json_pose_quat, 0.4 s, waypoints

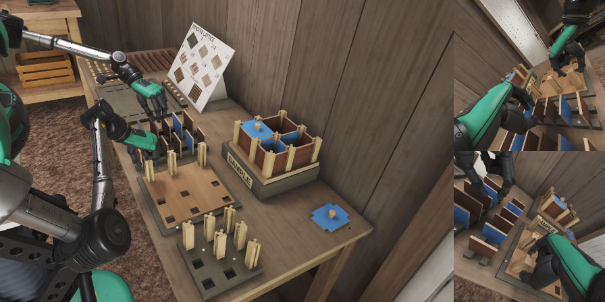R 362 88 96, 3 1 -100, 100 -7 3, 21, tips 15 22 124, 15 72 125, 7 44 70, -10 40 65, -22 40 57. L 447 244 139, 16 -31 -94, -46 82 -35, 18, tips 15 -30 124, 24 -63 125, 6 -64 125, -10 -40 66, -21 -39 60. Base. Camera 190 -638 703, 42 67 -61, 87 -48 6
{"right": {"position": [0.362, 0.088, 0.096], "rotation": [0.005, 0.731, 0.682, 0.016], "gripper": 0.021, "thumb": [0.015, 0.022, 0.124], "index": [0.015, 0.072, 0.125], "middle": [0.007, 0.044, 0.070], "ring": [-0.010, 0.040, 0.065], "little": [-0.022, 0.040, 0.057]}, "left": {"position": [0.447, 0.244, 0.139], "rotation": [0.040, -0.248, 0.953, -0.172], "gripper": 0.018, "thumb": [0.015, -0.030, 0.124], "index": [0.024, -0.063, 0.125], "middle": [0.006, -0.064, 0.125], "ring": [-0.010, -0.040, 0.066], "little": [-0.021, -0.039, 0.060]}, "base": [0.000, 0.000, 0.000]}

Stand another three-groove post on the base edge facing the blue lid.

{"right": {"position": [0.362, 0.088, 0.105], "gripper": 0.018, "thumb": [0.015, 0.024, 0.124], "index": [0.015, 0.071, 0.126], "middle": [0.007, 0.043, 0.074], "ring": [-0.010, 0.040, 0.066], "little": [-0.021, 0.040, 0.059]}, "left": {"gripper": 0.019, "index": [0.024, -0.064, 0.126], "little": [-0.022, -0.039, 0.060]}}
